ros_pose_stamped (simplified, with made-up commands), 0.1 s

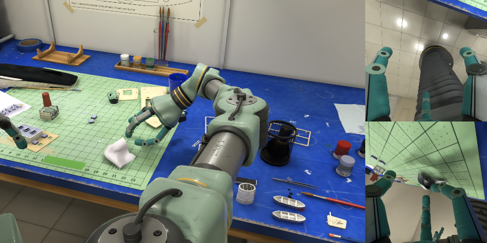R 580 -429 53, 25 73 -64, -95 32 0, 60, tips 0 -75 147, 17 10 146, -17 10 147. L 447 -75 208, 0 0 -100, 0 -100 0, 142, tips 0 82 147, 71 -41 147, -71 -41 147. Camera -118 -158 584, 72 -43 -55, -50 -87 4
right_pose: {position: {x: 0.5798, y: -0.4291, z: 0.0525}, orientation: {x: -0.527, y: 0.736, z: 0.248, w: 0.346}}
right_gripper: {position: 0.0599}
right_thumb: {thumb_x: 0.0000, thumb_y: -0.0750, thumb_z: 0.1467}
right_index: {index_x: 0.0168, index_y: 0.0100, index_z: 0.1461}
right_middle: {middle_x: -0.0166, middle_y: 0.0097, middle_z: 0.1465}
left_pose: {position: {x: 0.4467, y: -0.0751, z: 0.2078}, orientation: {x: -1.000, y: -0.001, z: 0.001, w: 0.000}}
left_gripper: {position: 0.1421}
left_thumb: {thumb_x: 0.0000, thumb_y: 0.0820, thumb_z: 0.1466}
left_index: {index_x: 0.0711, index_y: -0.0410, index_z: 0.1465}
left_middle: {middle_x: -0.0711, middle_y: -0.0410, middle_z: 0.1465}

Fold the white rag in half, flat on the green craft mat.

right_pose: {position: {x: 0.5815, y: -0.4157, z: 0.0486}, orientation: {x: -0.527, y: 0.735, z: 0.248, w: 0.346}}
right_gripper: {position: 0.0593}
right_index: {index_x: 0.0167, index_y: 0.0100, index_z: 0.1462}
right_middle: {middle_x: -0.0170, middle_y: 0.0100, middle_z: 0.1465}
left_pose: {position: {x: 0.4467, y: -0.0750, z: 0.2078}, orientation: {x: -1.000, y: -0.001, z: 0.000, w: 0.000}}
